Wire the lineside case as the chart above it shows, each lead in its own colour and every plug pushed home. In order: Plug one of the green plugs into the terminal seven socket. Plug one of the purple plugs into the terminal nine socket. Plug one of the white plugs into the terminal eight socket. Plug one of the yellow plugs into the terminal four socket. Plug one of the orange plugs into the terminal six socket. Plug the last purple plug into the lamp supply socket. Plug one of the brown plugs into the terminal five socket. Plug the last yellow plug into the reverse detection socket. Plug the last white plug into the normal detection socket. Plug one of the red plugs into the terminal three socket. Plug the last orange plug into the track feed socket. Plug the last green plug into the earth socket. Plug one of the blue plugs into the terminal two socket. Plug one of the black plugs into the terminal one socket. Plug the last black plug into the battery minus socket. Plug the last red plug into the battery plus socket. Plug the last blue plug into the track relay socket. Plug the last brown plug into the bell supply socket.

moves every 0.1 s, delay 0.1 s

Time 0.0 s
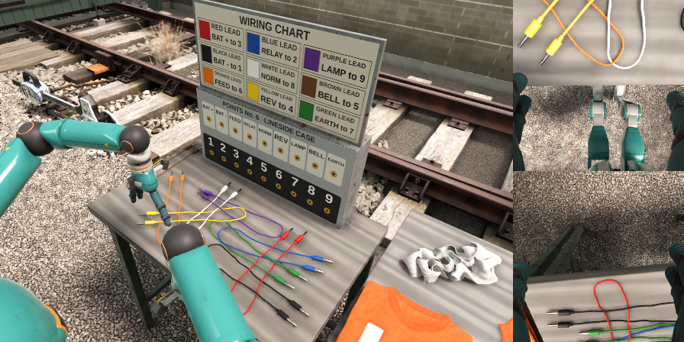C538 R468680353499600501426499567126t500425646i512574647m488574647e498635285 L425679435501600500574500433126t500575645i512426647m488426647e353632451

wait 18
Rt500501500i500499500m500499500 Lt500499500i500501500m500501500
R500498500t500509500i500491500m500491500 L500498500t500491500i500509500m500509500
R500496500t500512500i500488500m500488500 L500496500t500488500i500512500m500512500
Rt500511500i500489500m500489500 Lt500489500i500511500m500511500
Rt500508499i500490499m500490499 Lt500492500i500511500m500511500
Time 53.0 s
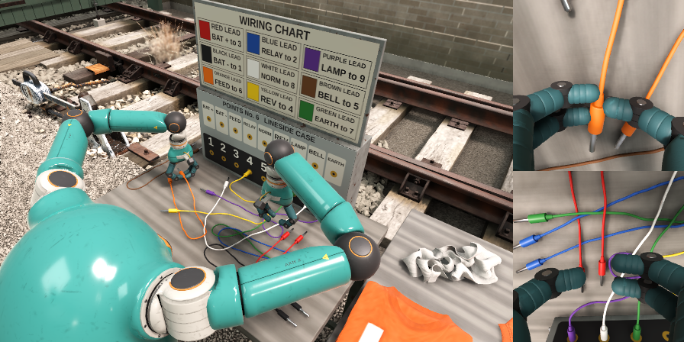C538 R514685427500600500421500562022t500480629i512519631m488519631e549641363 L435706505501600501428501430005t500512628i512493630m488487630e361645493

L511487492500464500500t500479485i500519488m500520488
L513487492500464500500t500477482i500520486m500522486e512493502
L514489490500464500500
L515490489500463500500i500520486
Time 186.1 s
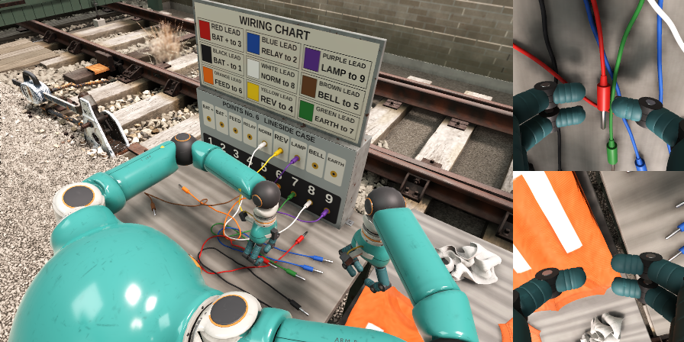C538 R561677375500600500447500584021t500481630i512518631m488519630e564624300 L504708415498600498566503575022t500520629i512481631m488481631e447648463

L498510498498500502500t500504500i500496500m500496500
L499508499
L502505503499500501500
L505502506498500501500
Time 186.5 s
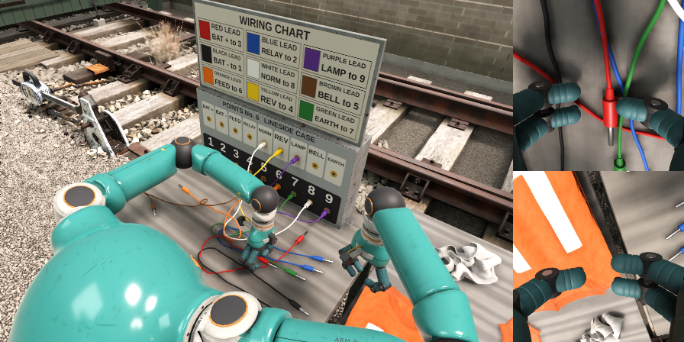C538 R561677375500600500447500585021t500481630i512518631m488519630e564624300 L503713415496600495565507575030t500524629i512477631m488477631e447652464

L506502508498500502500t500503502
L507501509t500501502i500501500m500501500
L505498507501500500500t500498501i500503499m500503499
L503496504502500498500t500499502i500504500m500504500
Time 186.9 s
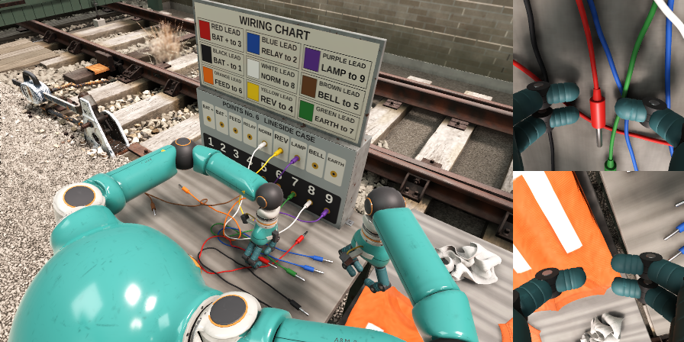C538 R561677375500600500447500585021t500481630i512518631m488519630e564624300 L505713417494600493565510575029t500522628i512476631m488476631e447652463

L500496500504500496500t500499500i500502499m500502499
L498498495505500496500t500495498i500505498m500505498
L497501495504500497500t500497500i500505500m500505500
L498504496502500498500
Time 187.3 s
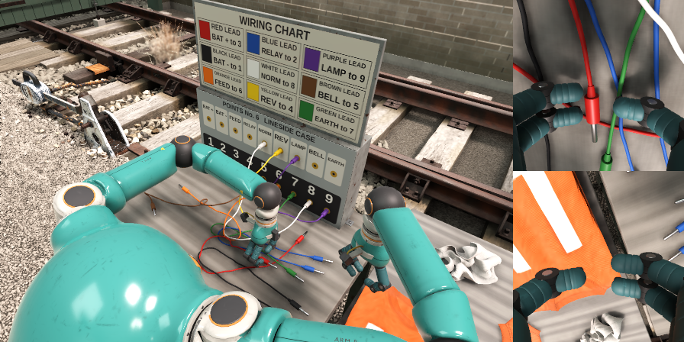C538 R561677375500600500447500584021t500481630i512518631m488519630e564624300 L506712417499600499566502575021t500519628i512481630m488481629e447650464

L499506498t500498501m500503501
L500508499t500498499i500502499m500502499
Lt500499500i500501500m500501500
Lt500499499i500503499m500503499
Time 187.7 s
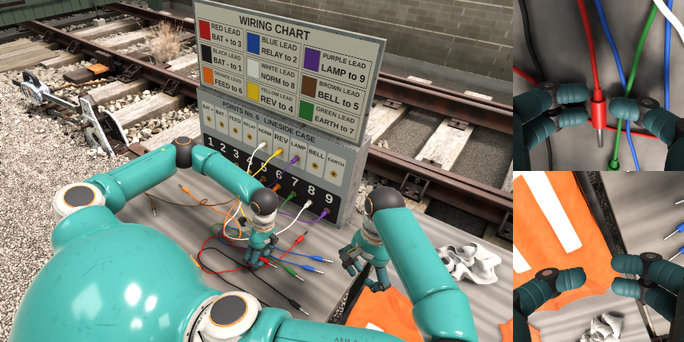C538 R561677375500600500447500584021t500481630i512518631m488519630e564624300 L505714417500600500566500575016t500517628i512484630m488484630e447651464

Lt500494497i500507497m500507498
Lt500499500i500501500m500501500
L500502501t500502503i500498502m500498502
Li500496502
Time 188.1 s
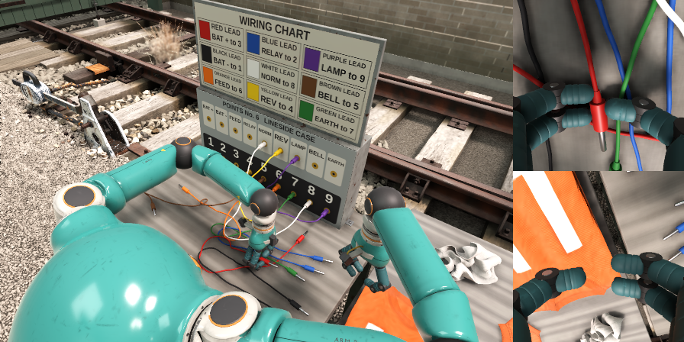C538 R561677375500600500447500585021t500481630i512518631m488519630e564624300 L505714416500600500566500575009t500514627i512488629m488487629e447651463

Lt500503503m500497503
Lt500503502i500499500m500496503
hold
hold
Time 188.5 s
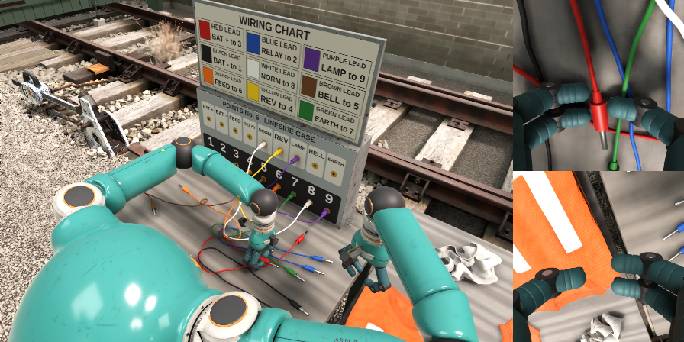C538 R561677375500600500447500585021t500481630i512518631m488519630e564624300 L505714417500600500566500575014t500516630i512484631m488486629e447651464

Lm500495503
L500502500t500503501m500494503
L501503499500496500500
L502504498500493500500t500496501i500504500m500501503
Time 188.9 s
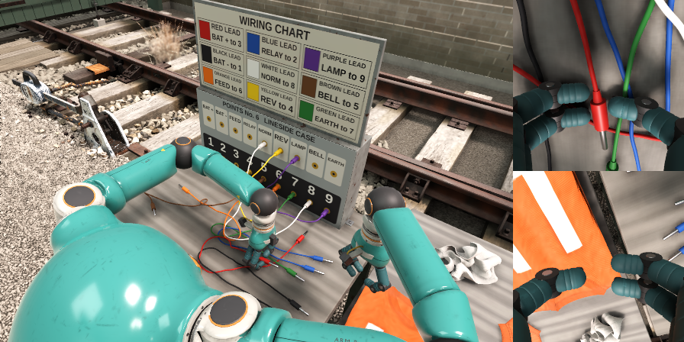C538 R561677375500600500447500585021t500481630i512518631m488519630e564624300 L505714417500600500566500576015t500517630i512484631m488486630e447651464

L502504498500495500500t500495500i500505500m500503501
L501505499t500494500i500505500m500504501
Lt500498499i500505500m500499500
L501505500t500496497i500504498m500503499
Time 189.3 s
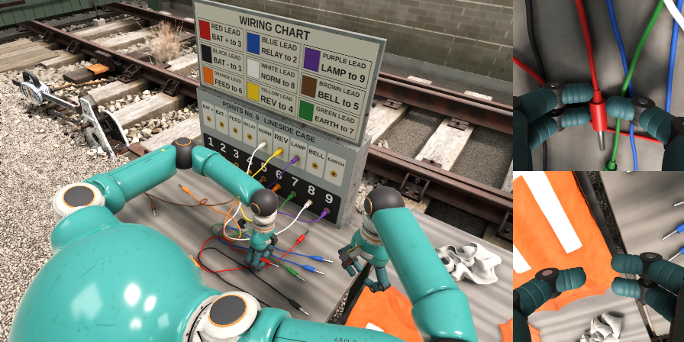C538 R561677375500600500447500584021t500481630i512518631m488519630e564624300 L506714416501600499560500580010t500514630i512488631m488486630e447652463

Lt500486491i500511493m500511495
Lt500479484i500518488m500518491
Lt500478482i500519486m500520489
Lt500479484i500519487
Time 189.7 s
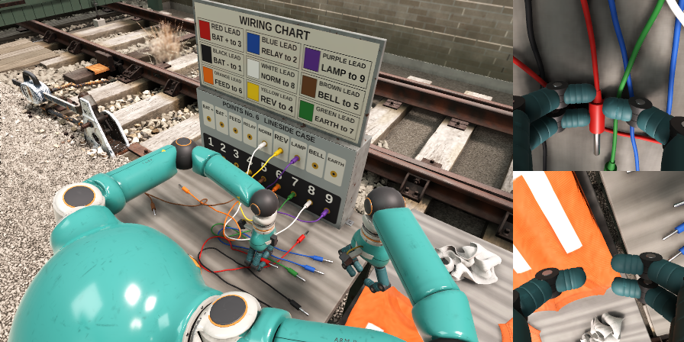C538 R561677375500600500447500585021t500481630i512518631m488519630e564624300 L506714416501600499561500580005t500511628i512490630m488487628e447652463

L501501501
L501497501501499501500t500479484
L500488502501496501500i500519487m500520489
L497476502500492500500
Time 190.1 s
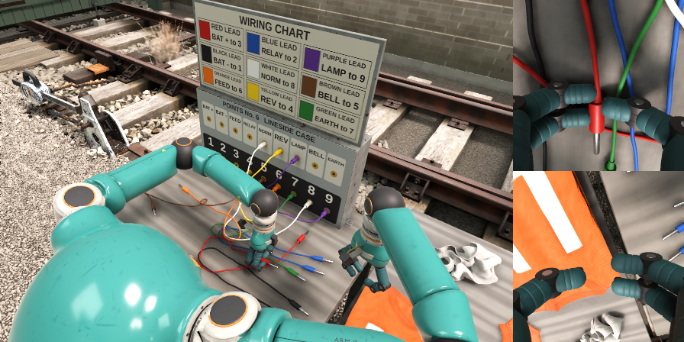C538 R561677375500600500447500585021t500481630i512518631m488519630e564624300 L506713416500600500560500580004t500510628i512490630m488487629e448650463

L491465508500485500500
L484459514500479500500
L477461521500477500500
L471469527500477501500
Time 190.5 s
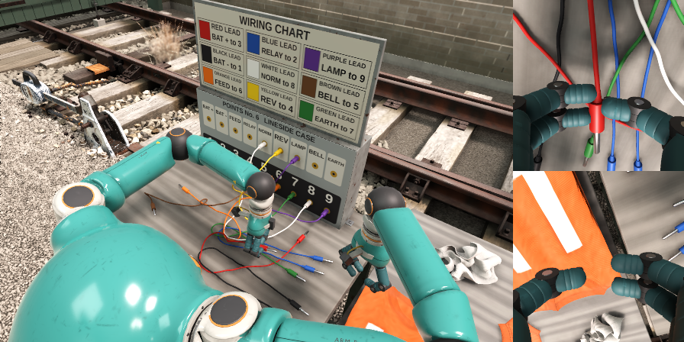C538 R561677375500600500447500585021t500481630i512518631m488519630e564624300 L501697421501600500538500593004t500510628i512490630m488488629e440641468

L468477532500477501500
L466483535500478501500e455485518
L466489538500479501500e452489516
L467494541500480500500
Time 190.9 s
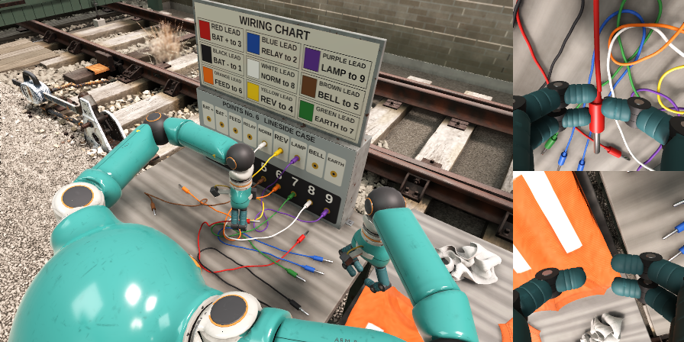C538 R561677375500600500447500585021t500481630i512518631m488519630e564624300 L488689433500600500508500600004t500510628i512490630m488488629e426636474

L468498543500481500500
L470501544500481501500
L474505545500480501500
L477508546500480501500
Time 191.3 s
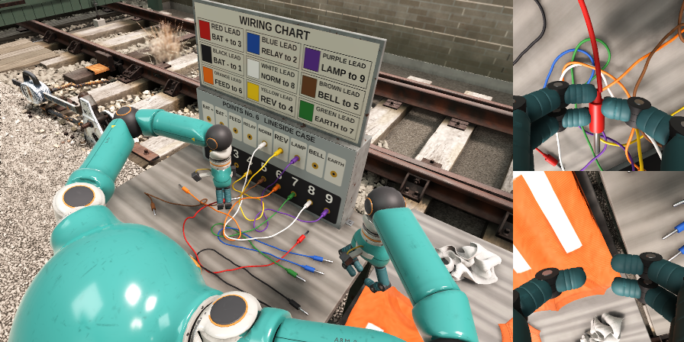C538 R561677375500600500447500584021t500481630i512518631m488519630e564624300 L474687452501600500477500597004t500510628i512490630m488488629e404635479

L481511547501481500500
L486513550501481500500
L493515550500481500500
L499517550501480500500
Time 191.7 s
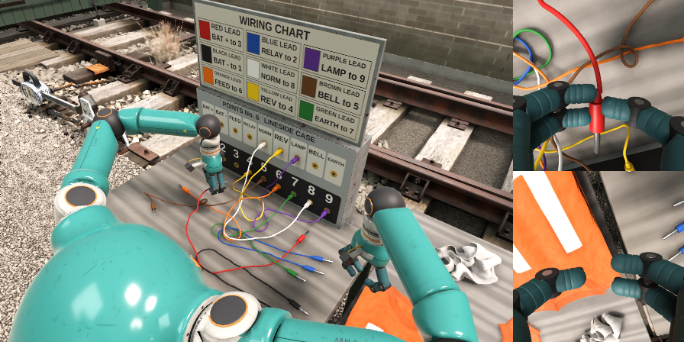C538 R561677375500600500447500585021t500481630i512518631m488519630e564624300 L465692473500600500449500586004t500510628i512491629m488488629e391637479

L507519548501480501500
L513520545501482500500
L516516536501487500500t500478482i500520487m500521488e520507501
L514511524501492500500
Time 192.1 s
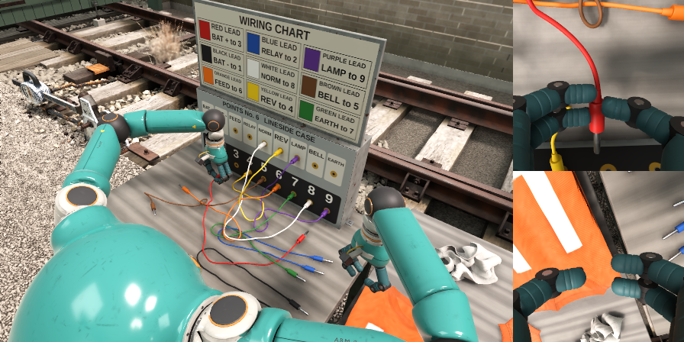C538 R561677375500600500447500585021t500481630i512518631m488519630e564624300 L467700495500600499426500567004t500511628i512491629m488488629e394642480

L509505511
hold
hold
hold
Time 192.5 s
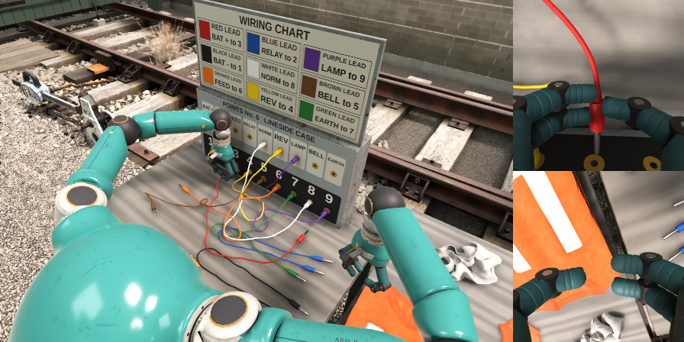C538 R561677375500600500447500584021t500481630i512518631m488519630e564624300 L471703501500600500421500562004t500511628i512491630m488488630e399643480

L505498506498502502500
L509497511496505503500
L509500511499504501500
L507503510503501498500
